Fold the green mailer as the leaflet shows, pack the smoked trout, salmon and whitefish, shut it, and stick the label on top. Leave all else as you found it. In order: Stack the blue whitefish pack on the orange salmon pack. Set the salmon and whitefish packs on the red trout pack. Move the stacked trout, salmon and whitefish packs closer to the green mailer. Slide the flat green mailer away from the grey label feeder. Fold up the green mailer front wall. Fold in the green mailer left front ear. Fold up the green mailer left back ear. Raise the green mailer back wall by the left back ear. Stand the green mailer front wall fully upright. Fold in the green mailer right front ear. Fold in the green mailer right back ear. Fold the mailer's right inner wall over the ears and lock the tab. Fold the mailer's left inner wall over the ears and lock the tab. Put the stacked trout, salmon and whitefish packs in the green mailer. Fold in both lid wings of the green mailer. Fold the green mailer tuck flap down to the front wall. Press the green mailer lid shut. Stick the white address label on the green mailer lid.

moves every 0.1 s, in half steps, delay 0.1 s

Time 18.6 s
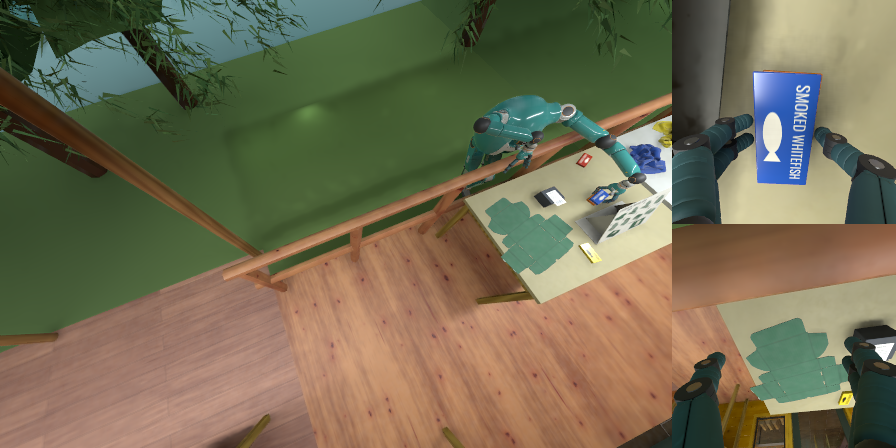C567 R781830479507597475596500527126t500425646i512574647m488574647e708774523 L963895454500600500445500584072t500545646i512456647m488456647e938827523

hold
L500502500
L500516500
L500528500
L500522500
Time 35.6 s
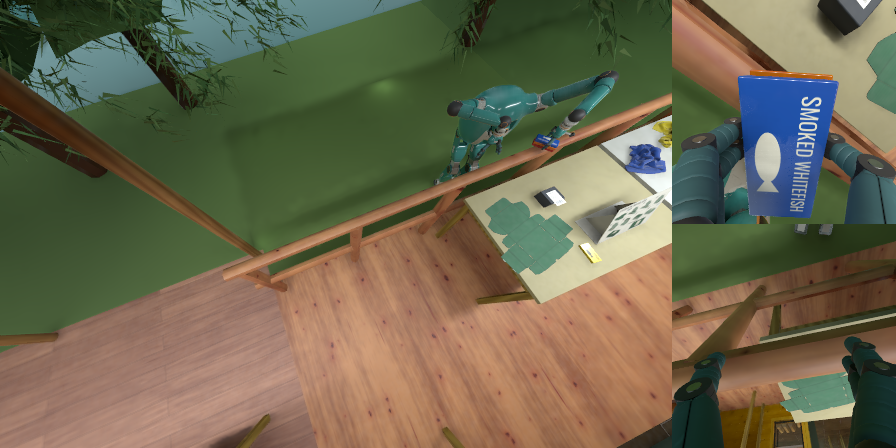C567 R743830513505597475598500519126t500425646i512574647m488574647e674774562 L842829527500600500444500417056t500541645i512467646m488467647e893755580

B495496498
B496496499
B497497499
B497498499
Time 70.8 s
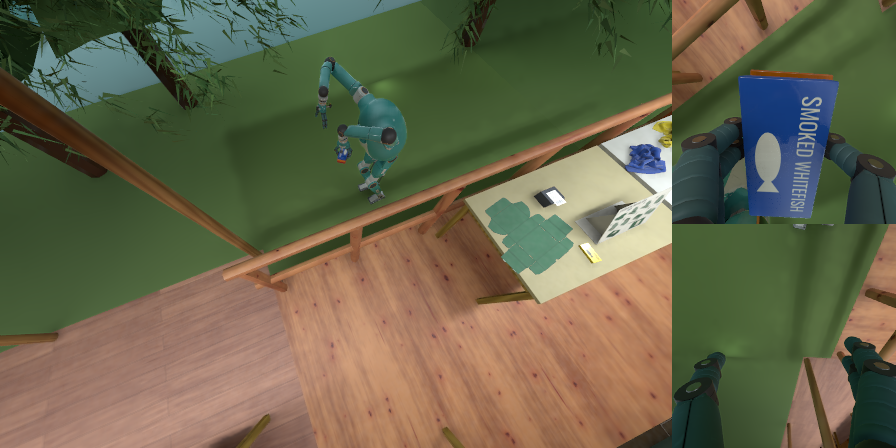C567 R446830612478597487550500413126t500425646i512574647m488574647e471774694 L492829524500600500404500526056t500541645i512468646m488467646e559755493

B501499500
B501499500
B503500500
B505500500
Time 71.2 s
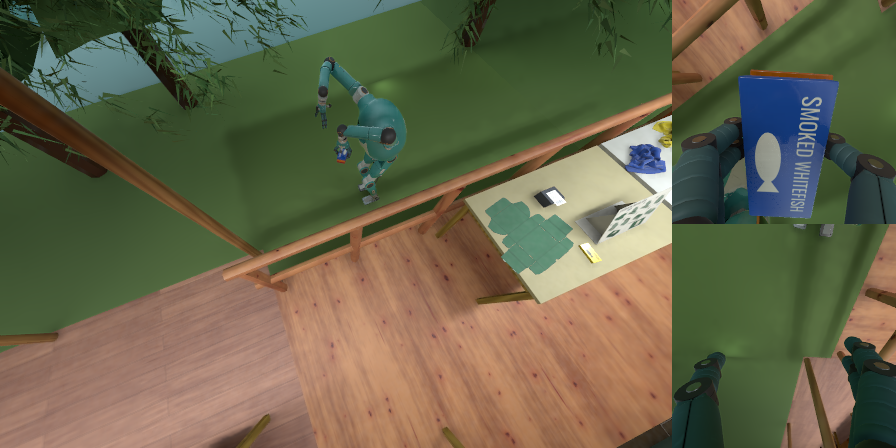C567 R446829613478597487550500413126t500425646i512574647m488574647e471774694 L492829524500600500404500526056t500541645i512468646m488467646e558755493

B508500500
B509500500
B509500500
B509499500
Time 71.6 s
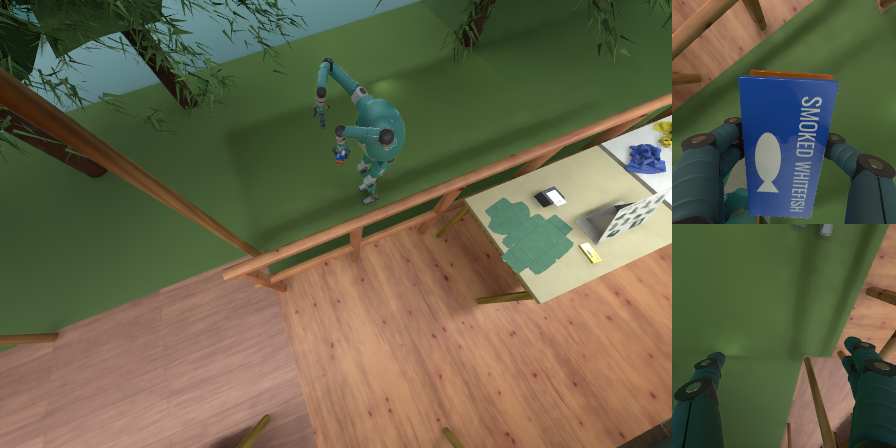C567 R442830611478597487550500413126t500425646i512574647m488574647e467774693 L488829522500600500404500526056t500541645i512468646m488467646e555755492

B509499500
B507500500
B504500500
hold
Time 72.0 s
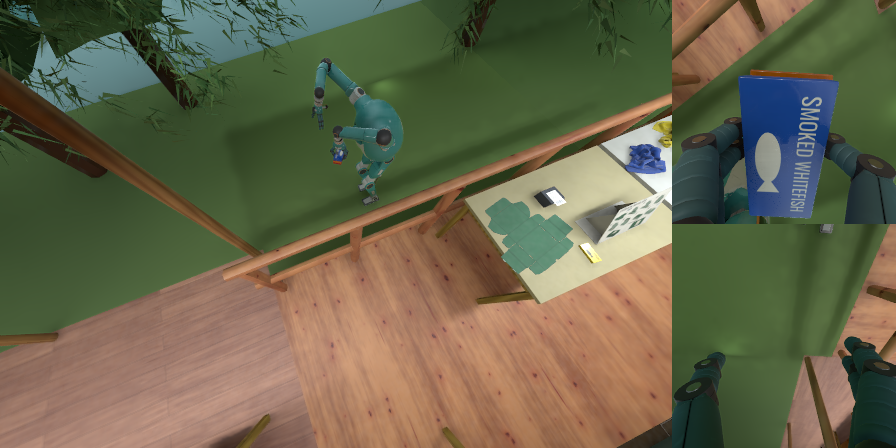C567 R439830610478597487550500413126t500425646i512574647m488574647e464774692 L485829522500600500404500526056t500541645i512468646m488467646e552755491

hold
hold
hold
hold
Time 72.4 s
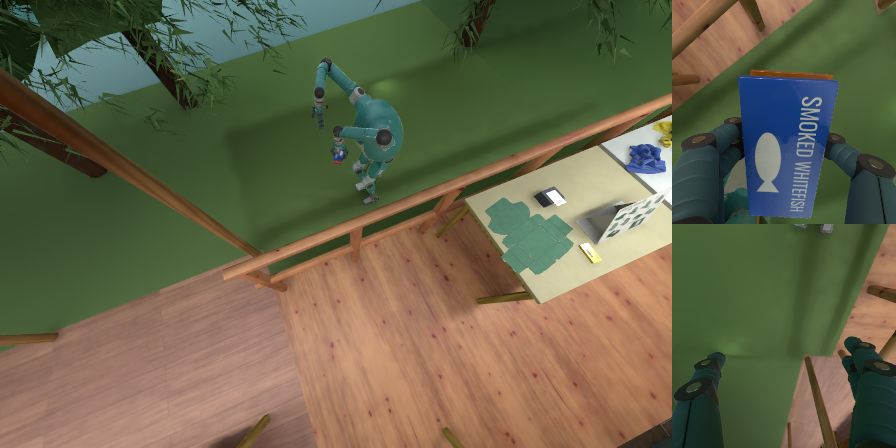C567 R440830610478597487550500413126t500425646i512574647m488574647e464774692 L485829522500600500404500526056t500541645i512468646m488467646e552755491

hold
B501500500
B503499500
B504499500
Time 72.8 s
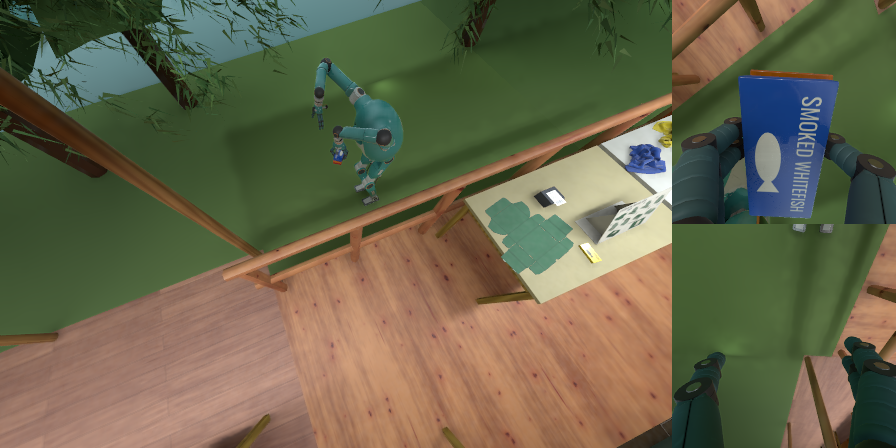C567 R440829610478597487550500413126t500425646i512574647m488574647e464774692 L485829522500600500404500526056t500541645i512468646m488467646e551755491

B505499499
B507499499
B508498499
B509498500
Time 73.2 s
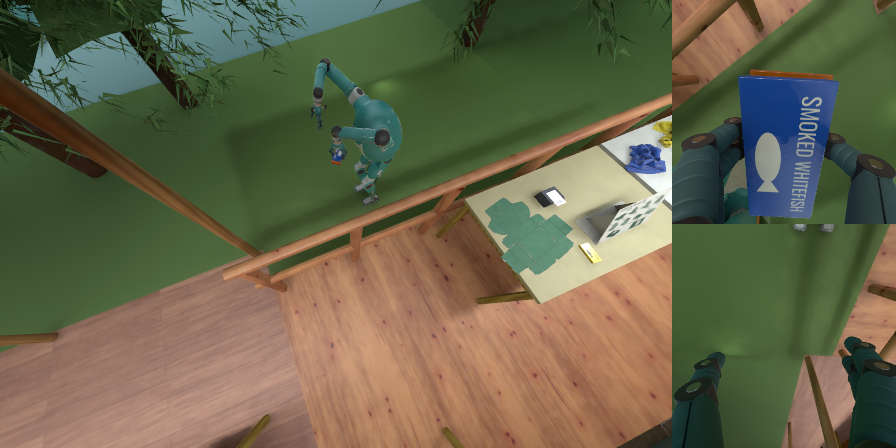C567 R437829610478597487549500413126t500425646i512574647m488574647e461774692 L482829521500600500404500526056t500541645i512468646m488467646e548755490

B509498500
B510497499
B510497499
B510498499
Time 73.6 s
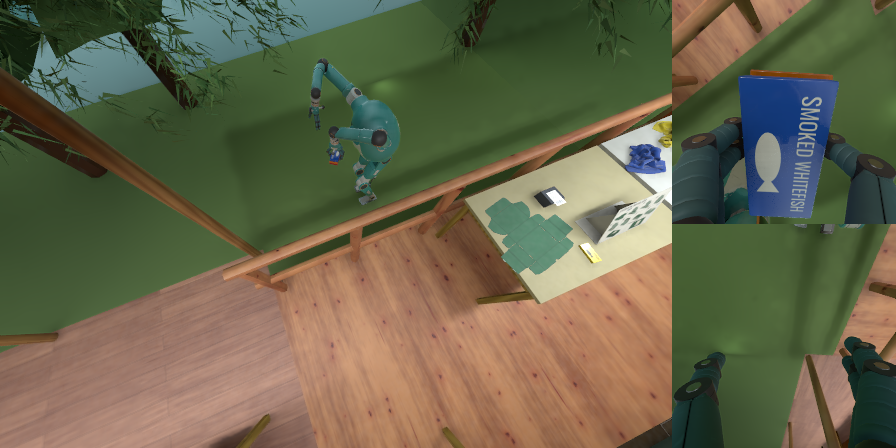C567 R432830610478597487549500413126t500425646i512574647m488574647e457774692 L477829521500600500404500527056t500541645i512468646m488467646e544755490

B510498499
B510498499
B509498500
B508498500
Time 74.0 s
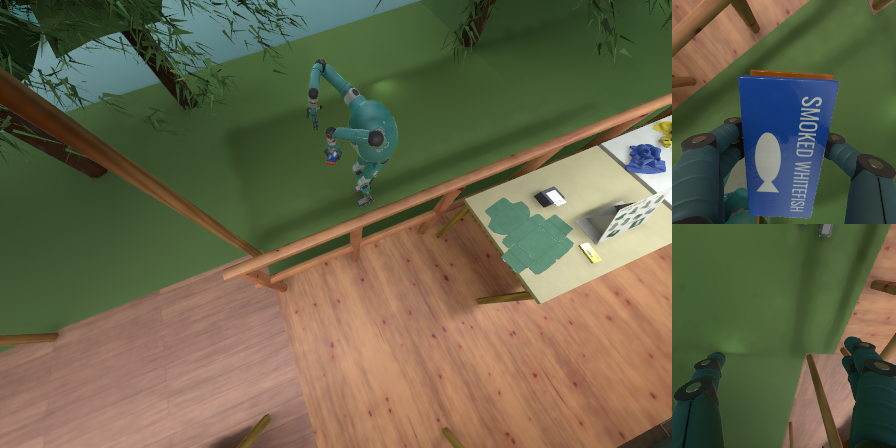C567 R428830610478597487549500413126t500425646i512574647m488574647e453774691 L473829521500600500404500527056t500541645i512468646m488467646e539755490

B507498499
B506498499
B505499500
B504499500
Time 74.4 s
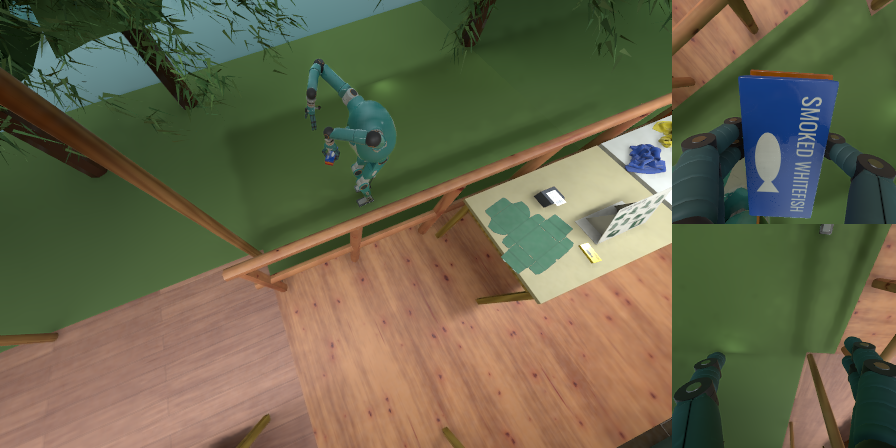C567 R425830610478597487549500413126t500425646i512574647m488574647e450774691 L470829521500600500404500527056t500541645i512468646m488467646e536755489

hold
B501500500
B501500500
B503499500
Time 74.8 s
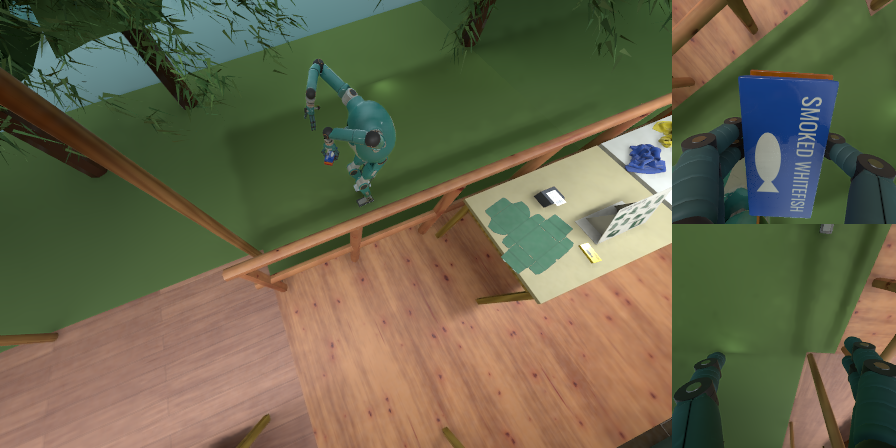C567 R425829610478597487549500413126t500425646i512574647m488574647e450774691 L469829521500600500404500527056t500541645i512468646m488467646e536755489

B504499500
B505499499
B507499499
B508498499
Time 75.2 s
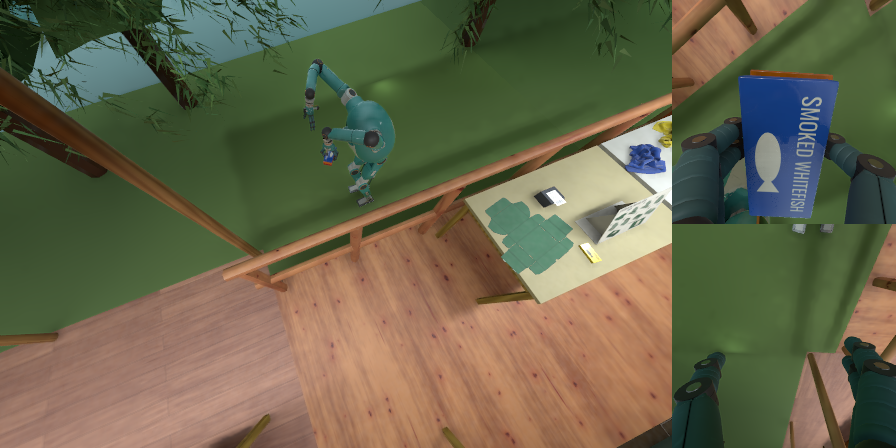C567 R422829609478597487549500413126t500425646i512574647m488574647e448774691 L467829520500600500404500527056t500541645i512468646m488467646e533755489

B509498500
B509498500
B510498499
B510497499
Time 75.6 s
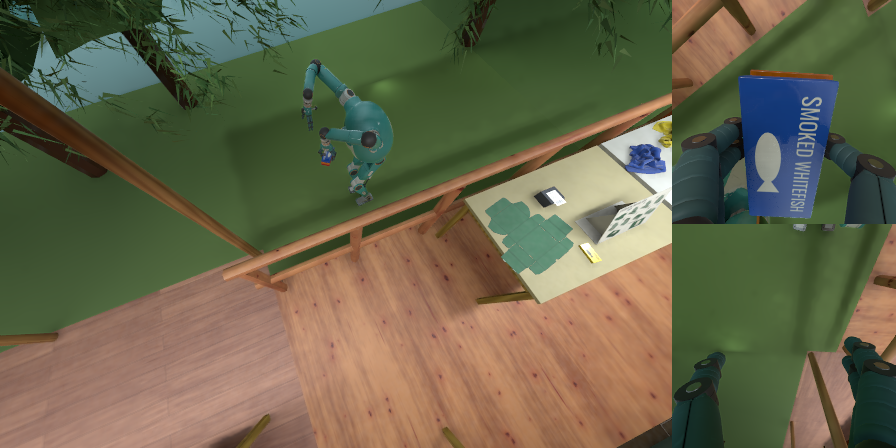C567 R418830609478597487549500413126t500425646i512574647m488574647e444774691 L463829520500600500404500527056t500541645i512468646m488467646e529755488

B510497499
B510498499
B509498499
B508498500
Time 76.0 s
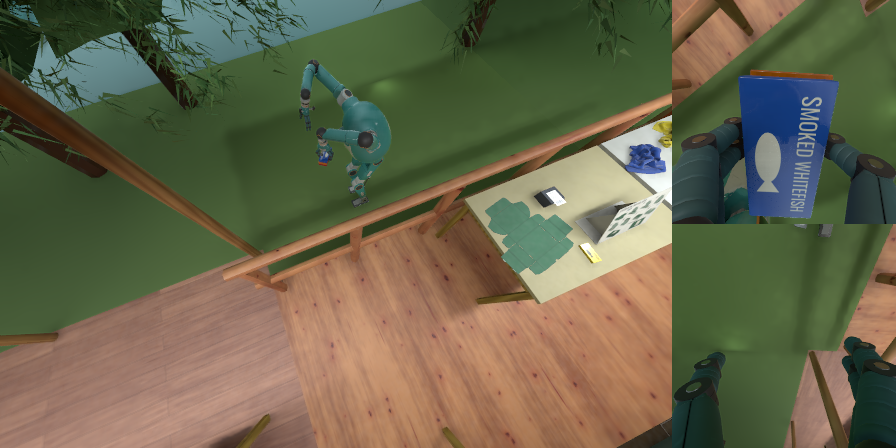C567 R414830609478597487548500412126t500425646i512574647m488574647e440774691 L458829520500600500404500528056t500541645i512468646m488467646e524755488

B508498500
B507498499
B506499499
B504499500
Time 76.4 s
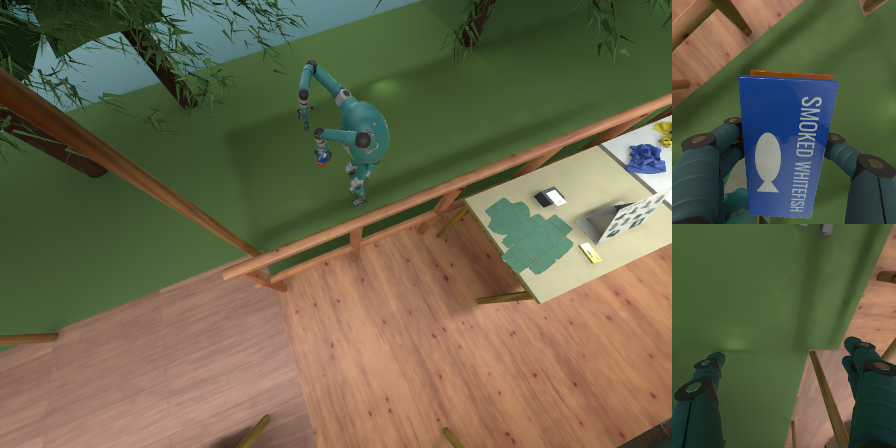C567 R411830609478597487548500412126t500425646i512574647m488574647e437774691 L455829520500600500404500528056t500541645i512468646m488467646e521755488

hold
B501500500
hold
B502500500
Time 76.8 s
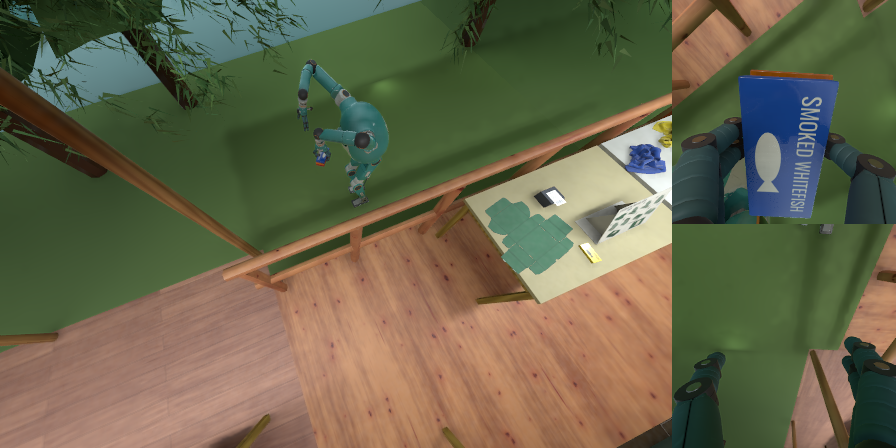C567 R410829609478597487548500412126t500425646i512574647m488574647e436774690 L455829520500600500404500528056t500541645i512468646m488467646e521755488

B504499500
B505498499
B506498499
B507498499
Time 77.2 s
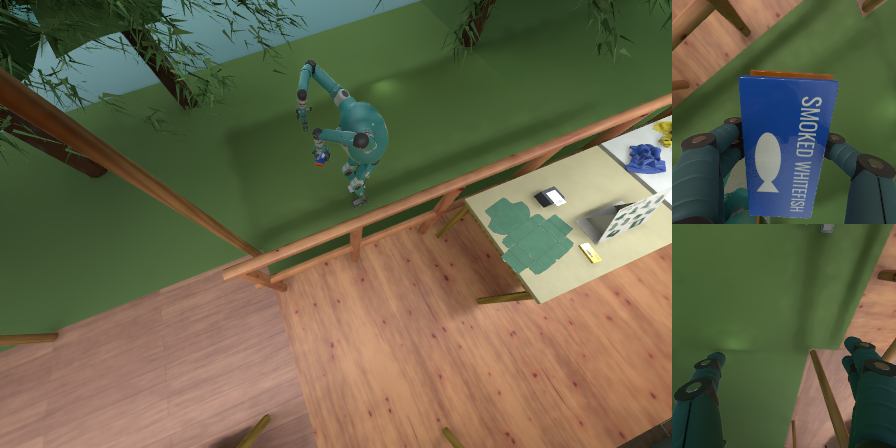C567 R408830609478597488548500412126t500425646i512574647m488574647e434774691 L452829520500600500404500528056t500541645i512468646m488467646e518755488

B509498500
B509498500
B510498499
B510498499
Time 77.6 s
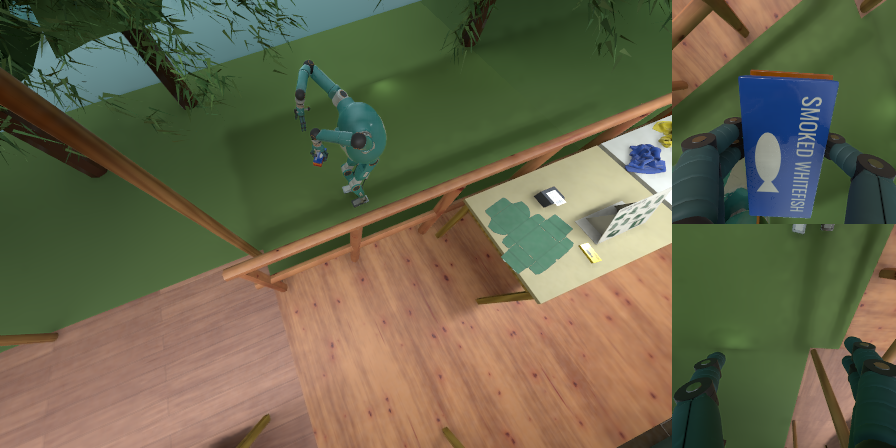C567 R404830609478597488548500412126t500425646i512574647m488574647e430774690 L448829519500600500404500528056t500541645i512468646m488467646e514755487

B510498499
B510498499
B510498499
B510498500
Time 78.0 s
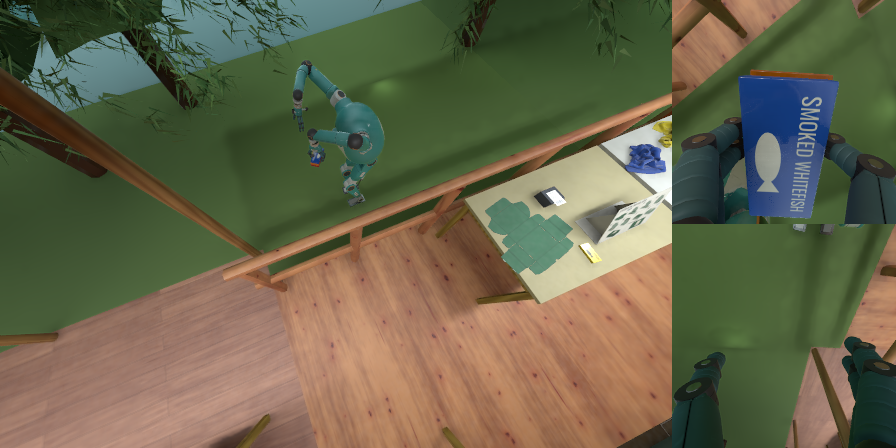C567 R400830608478597488548500412126t500425646i512574647m488574647e426774690 L444829519500600500404500528056t500541645i512468646m488467646e510755487

B509498500
B508498499
B506498499
B505498500
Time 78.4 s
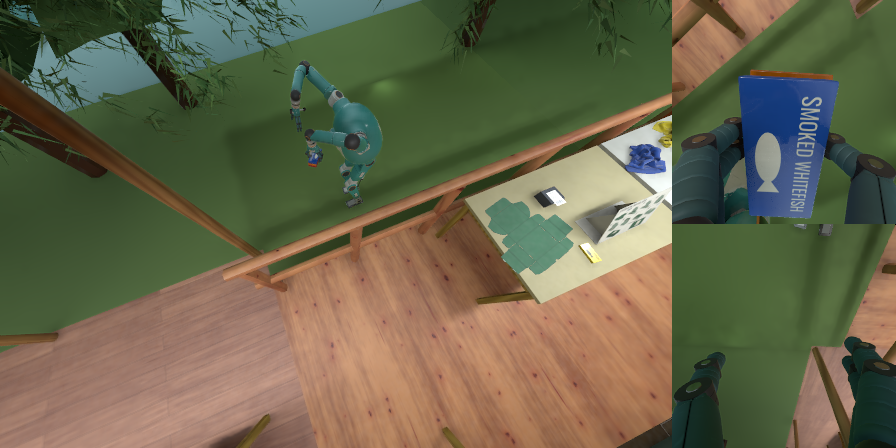C567 R396830608478597488548500412126t500425646i512574647m488574647e423774690 L440829519500600500404500528056t500541645i512468646m488467646e506755486

B504499500
hold
B501500500
B501500500
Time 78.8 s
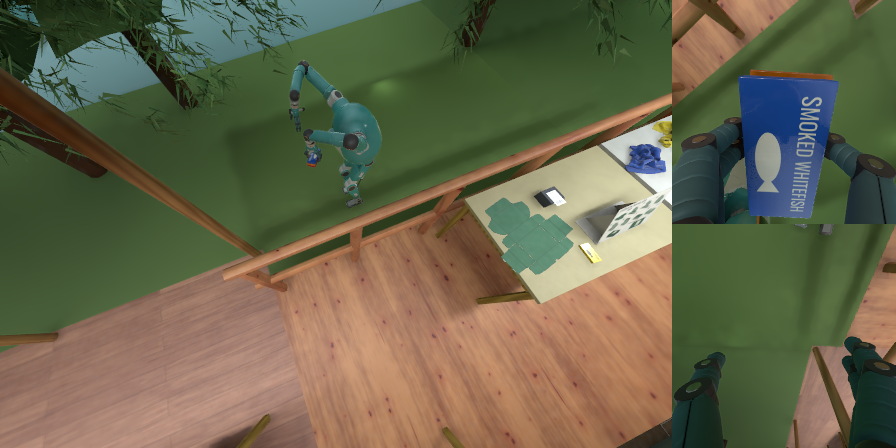C567 R395830608478597488548500412126t500425646i512574647m488574647e422774690 L439829519500600500404500528056t500541645i512468646m488467646e505755486

B502499500
B503499499
B505499499
B506499500
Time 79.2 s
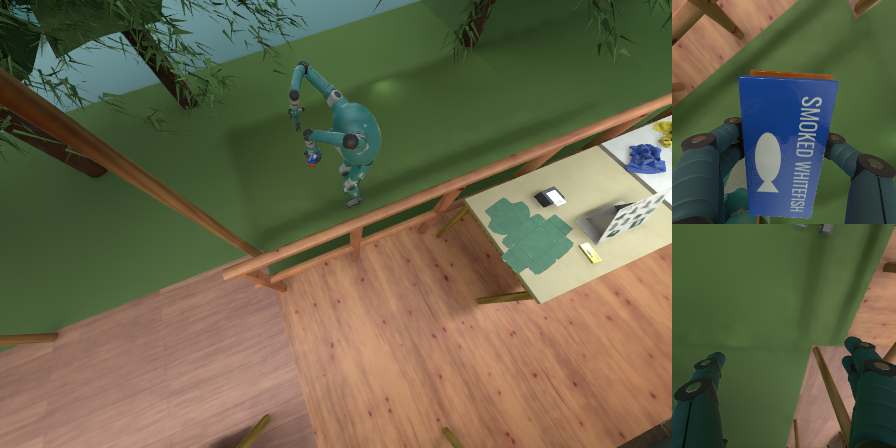C567 R394830609478597488547500412126t500425646i512574647m488574647e421774690 L437829519500600500404500529056t500541645i512468646m488467646e503755486

B508498500
B509498499
B509498499
B509498499
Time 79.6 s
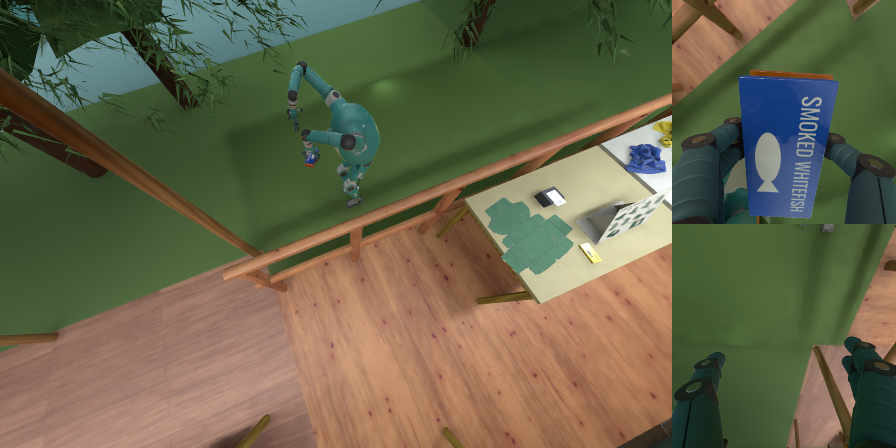C567 R390830608478597488547500412126t500425646i512574647m488574647e417774690 L433829519500600500404500529056t500541645i512468646m488467646e499755486

B510497499
B510497499
B510498500
B510498500
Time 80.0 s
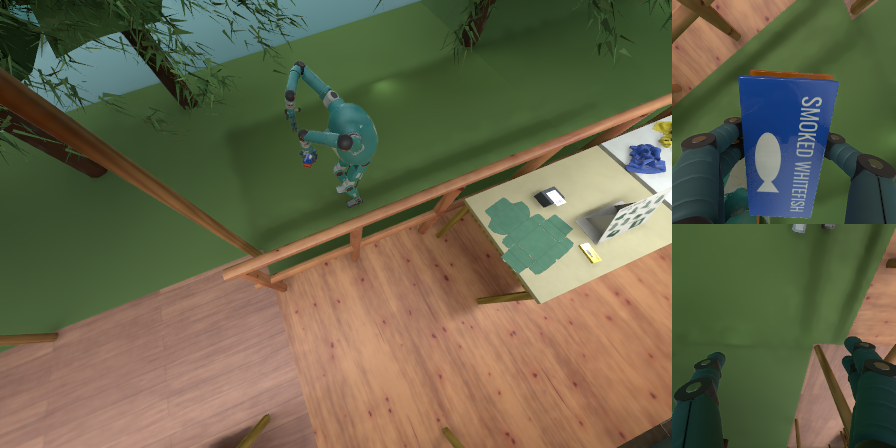C567 R386830608478597488547500412126t500425646i512574647m488574647e413774689 L429829518500600500404500529056t500541645i512468646m488467646e495755486

B509498499
B508498499
B508498499
B507498500
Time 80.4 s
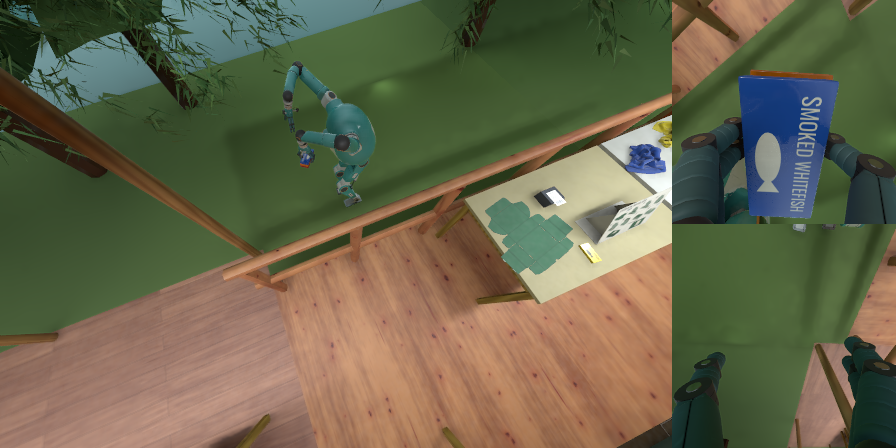C567 R382830608477597488547500412126t500425646i512574647m488574647e409774689 L425829518500600500404500529056t500541645i512468646m488467646e491755485

B505499500
B503500500
B502500500
hold
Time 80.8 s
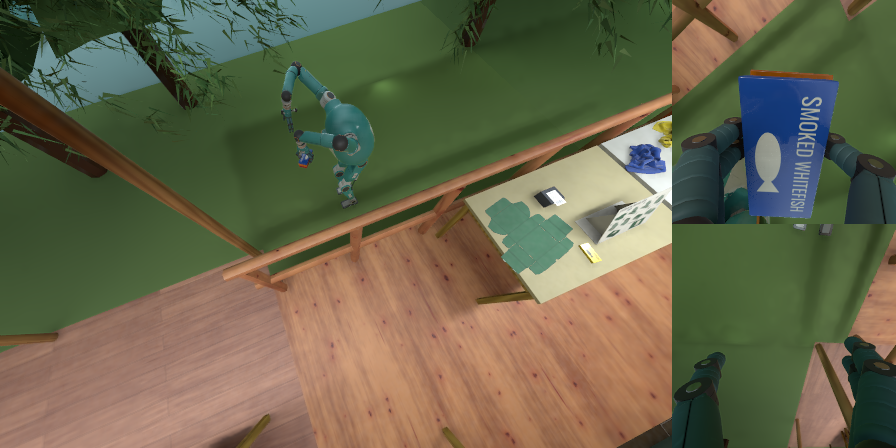C567 R381829608477597488547500412126t500425646i512574647m488574647e408774689 L423829518500600500404500529056t500541645i512468646m488467646e489755485

B501499500
B502499499
B504499499
B505499500
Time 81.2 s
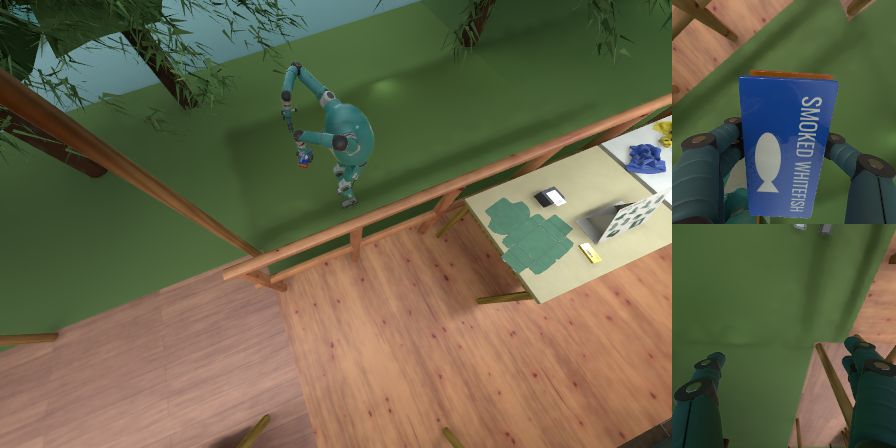C567 R380829608477597488547500412126t500425646i512574647m488574647e407774689 L423829518500600500404500529056t500541645i512468646m488467646e488755485

B507499500
B508498499
B508498499
B509498500
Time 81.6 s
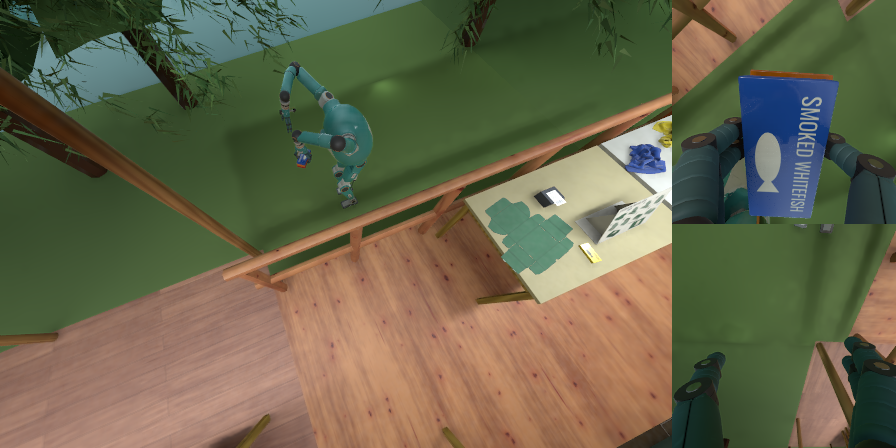C567 R377830608477597488547500412126t500425646i512574647m488574647e404774689 L419829518500600500404500529056t500541645i512468646m488467646e485755485

B510498500
B510498499
B510497499
B510497499
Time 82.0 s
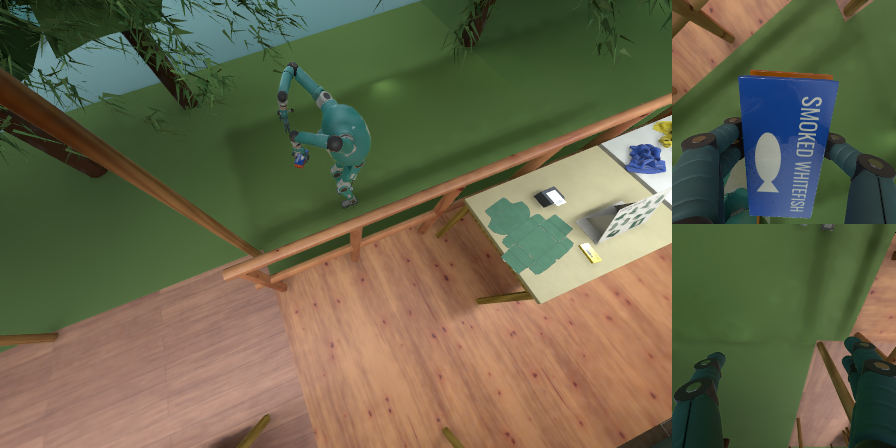C567 R372830608477597488546500411126t500425646i512574647m488574647e400774689 L415829517500600500404500530056t500541645i512468646m488467646e480755484

B510498499
B509498499
B508498499
B508498500
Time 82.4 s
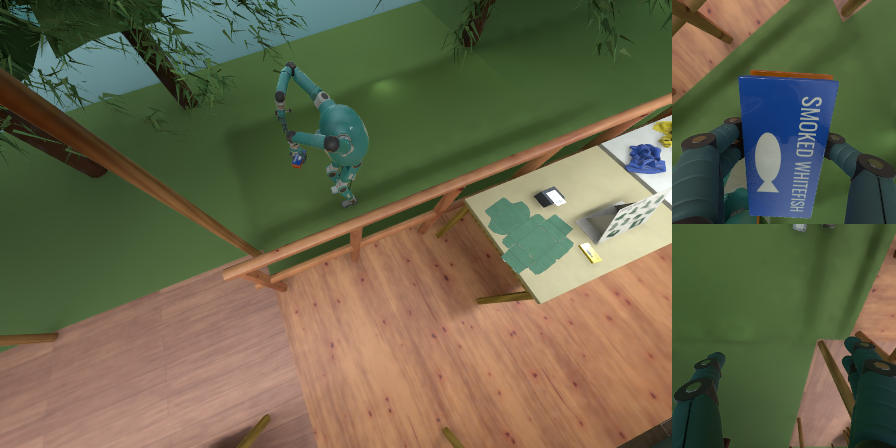C567 R368830608477597488546500411126t500425646i512574647m488574647e396774689 L410829517500600500405500530056t500541645i512468646m488467646e476755484

B507499500
B505499500
B504499499
hold
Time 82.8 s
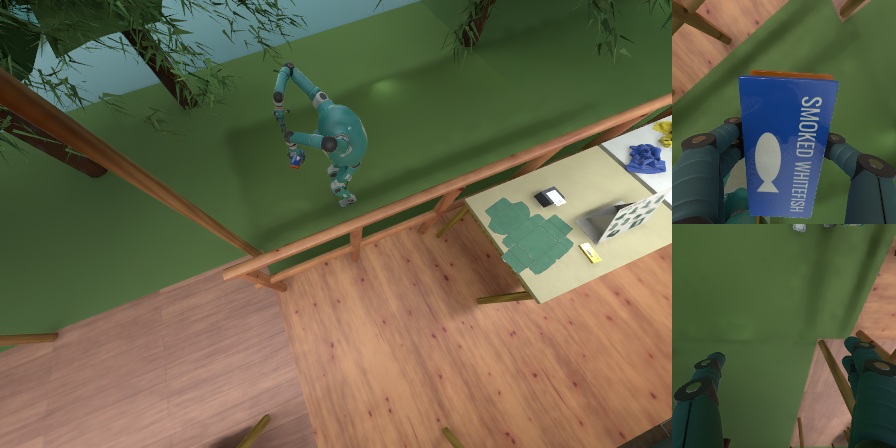C567 R366830607477597488546500411126t500425646i512574647m488574647e393774689 L408829517500600500405500530056t500541645i512468646m488467646e473755484

B501500500
B501500500
B502499500
B503499500
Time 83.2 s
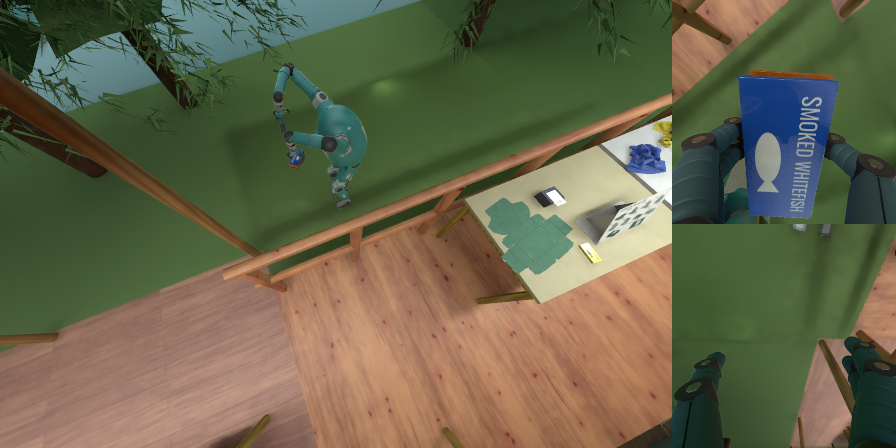C567 R365829608477597488546500411126t500425646i512574647m488574647e393774689 L407829517500600500405500530056t500541645i512468646m488467646e472755484

B505499500
B507499499
B508498499
B508498499
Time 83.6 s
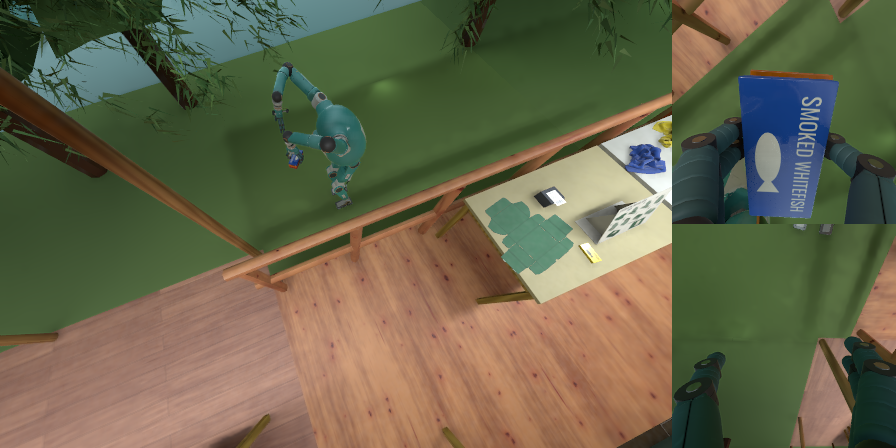C567 R363830607477597488546500411126t500425646i512574647m488574647e390774689 L404829517500600500405500530056t500541645i512468646m488467646e470755484

B509498500
B509498500
B510497499
B510497499
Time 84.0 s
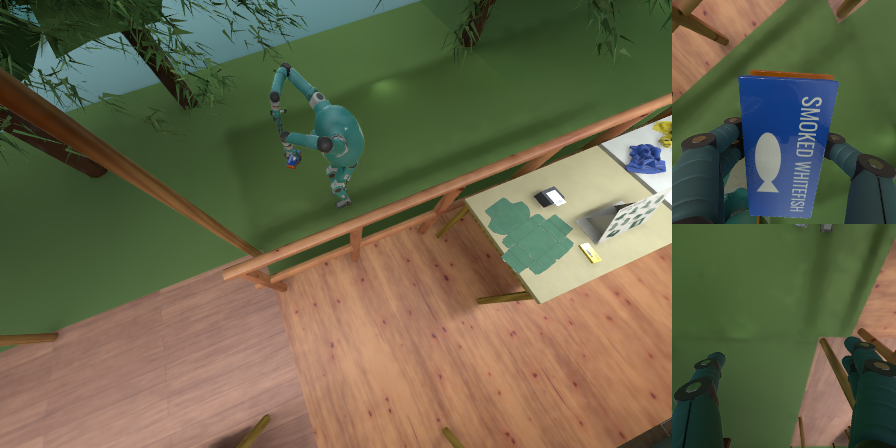C567 R359830607477597488546500411126t500425646i512574647m488574647e386774688 L400829517500600500405500530056t500541645i512468646m488467646e465755483

B510498499
B510498499
B509498499
B508498500
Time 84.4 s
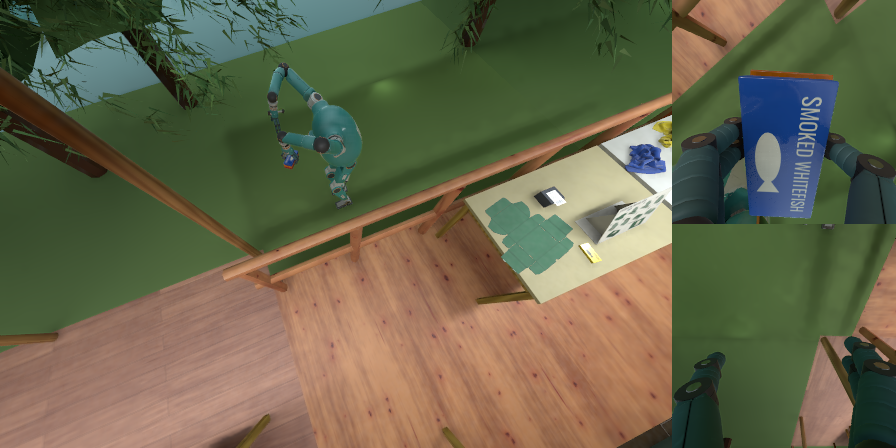C567 R354830607477597488546500411126t500425646i512574647m488574647e382774688 L396829517500600500405500531056t500541645i512468646m488467646e461755483

B508498500
Li500509499m500512498 B507498499
B505499499
B503499500
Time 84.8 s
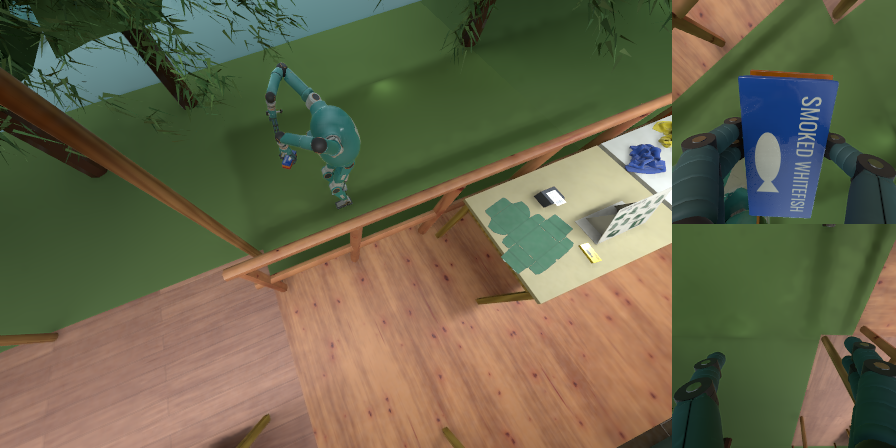C567 R351830608477597488545500411126t500425646i512574647m488574647e380774688 L392829517500600500405500531056t500541645i512467647m488467647e458755483

B502500500
hold
B501500500
B502499500
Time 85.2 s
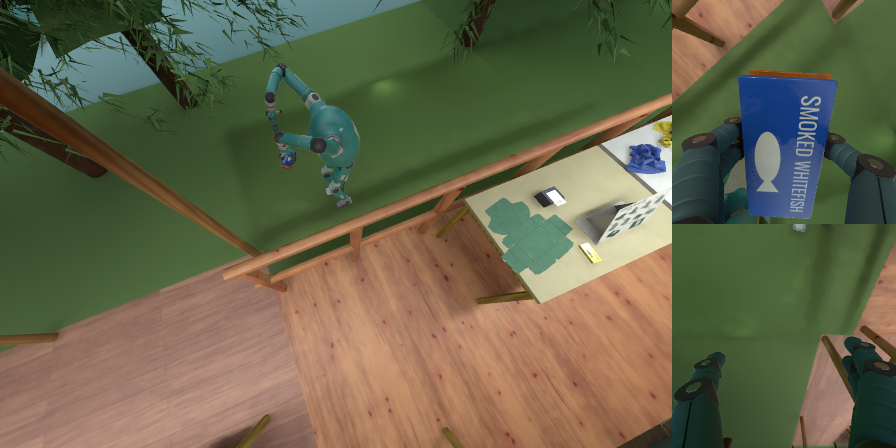C567 R351830607477597488545500411126t500425646i512574647m488574647e379774688 L392829517500600500405500531056t500541645i512467647m488467647e457755483

B504499500
B505499500
B507498499
B508498499
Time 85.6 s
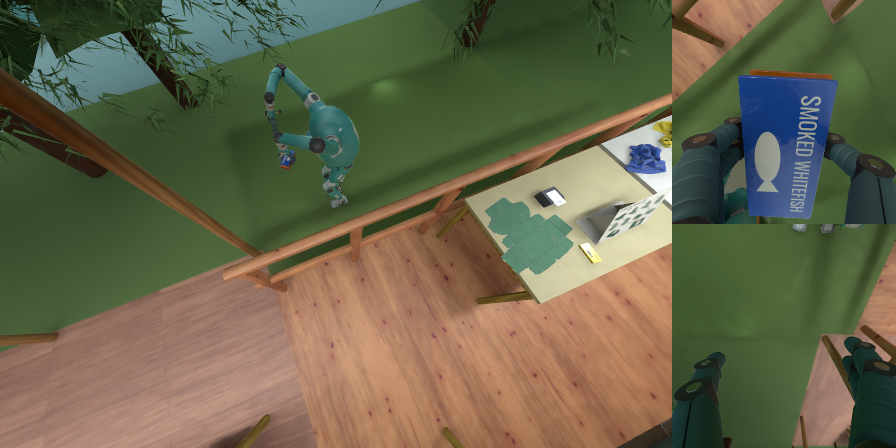C567 R349830607477597488545500411126t500425646i512574647m488574647e377774688 L390829517500600500405500531056t500541645i512467647m488467647e455755483

B508498499
B509498500
B510498500
B510498499
